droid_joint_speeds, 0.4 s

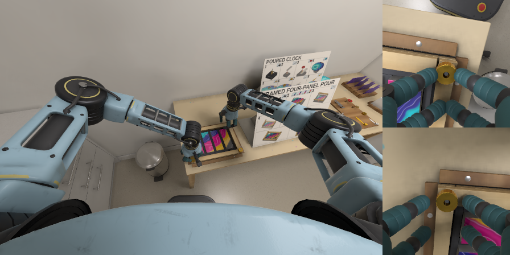R joints 66 33 -86 71 74 -75 -158, 538 -200 42, -1 0 -100, -95 -30 1, 32, tips 19 -24 131, 19 24 131, -19 24 131, -19 -24 131. L joints 86 11 -120 103 -102 61 -153, 344 -2 42, 0 -1 -100, -36 93 0, 15, tips 18 15 131, 19 -16 131, -19 -6 127, -19 6 128. Torso joints 760. Base. Head 0 57. Camera 124 -1 647, 54 0 -84, 0 -100 0

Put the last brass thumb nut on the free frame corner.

[0.00, 0.00, 0.00, 0.00, 0.00, 0.00, 0.00, 0.71, 0.000, 0.000, 0.000, 0.000, 0.000, 0.000, 0.000, 0.000, 0.000, 0.000, 0.000, 0.000, 0.00, 0.01, 0.00, 0.00, 0.01, 0.01, 0.00, 0.87, -0.002, 0.030, 0.010, -0.003, -0.045, 0.019, 0.000, -0.017, 0.008, 0.000, 0.018, 0.008, 0.000, 0.000, 0.000, 0.000, 0.00, 0.00]
